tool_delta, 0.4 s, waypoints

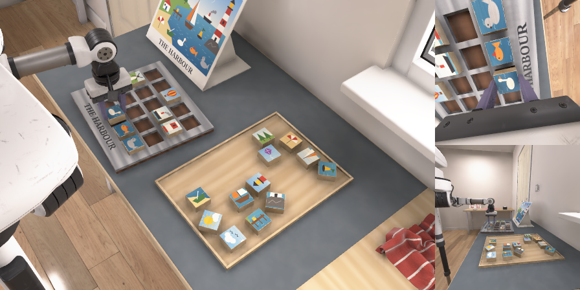R -263 931 901, 0 100 -1, -85 -1 -53, 44. Base. Camera 982, 2 76 64, 100 -3 0

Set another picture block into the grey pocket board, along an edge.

R500499501500500500490 B500500500
